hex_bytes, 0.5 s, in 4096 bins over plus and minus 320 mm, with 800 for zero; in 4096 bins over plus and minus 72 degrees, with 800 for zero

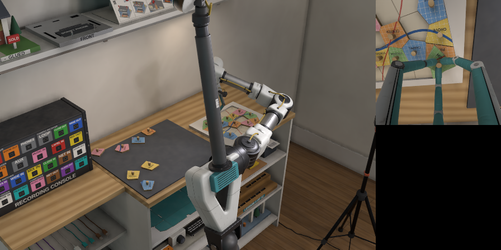R 126 1257 2084, -1 100 1, -98 0 -18, 8, tips 0 -9 199, 9 6 199, -10 6 199. Base. Camera 1332, 0 53 85, 100 0 0

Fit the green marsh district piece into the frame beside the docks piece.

9A05DC8308027FC420FFF8008008007F88087FF800800800800800800
